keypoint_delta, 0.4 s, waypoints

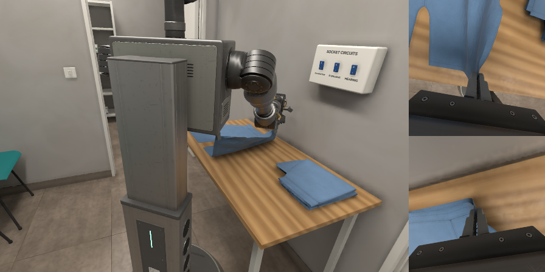R 459 511 1231, 10 99 11, 37 6 -93, 4. L 86 457 994, 28 96 1, 37 -10 -92, 4. Base. Camera 1397, 1 41 91, 100 -3 0

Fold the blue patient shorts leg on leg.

R489478518504497505501498514 L482458546501500496504500487 B500500500
